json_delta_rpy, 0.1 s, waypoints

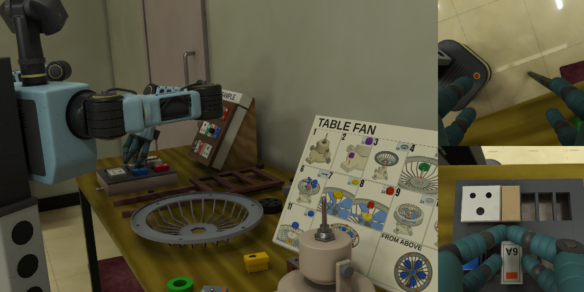R 359 12 76, -40 24 -88, 51 86 0, 0, tips 19 -9 127, 19 3 125, -19 17 130, -19 -16 130. L 292 313 150, -17 20 -97, 77 64 0, 77, tips 19 47 131, 19 -46 131, -19 -47 131, -19 47 131. Base. Camera -727 -1148 481, 78 58 -23, 59 -81 -6

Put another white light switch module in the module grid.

{"right": {"position": {"x": -0.5, "y": -0.3, "z": -7.5}, "rotation": {"roll": 0.2, "pitch": 0.0, "yaw": -0.1}, "grip": 0.15, "thumb": {"thumb_x": 0.0, "thumb_y": -9.0, "thumb_z": 3.0}, "index": {"index_x": 0.0, "index_y": 13.0, "index_z": 5.0}, "middle": {"middle_x": 0.0, "middle_y": -3.0, "middle_z": -1.0}, "ring": {"ring_x": 0.0, "ring_y": 3.0, "ring_z": -1.0}}, "left": {"position": {"x": 0.5, "y": -0.1, "z": 0.5}, "thumb": {"thumb_x": 0.0, "thumb_y": 0.2, "thumb_z": 0.0}, "index": {"index_x": 0.0, "index_y": -0.1, "index_z": -0.4}, "middle": {"middle_x": 0.0, "middle_y": -0.3, "middle_z": 0.0}, "ring": {"ring_x": 0.0, "ring_y": -1.4, "ring_z": -0.5}}}
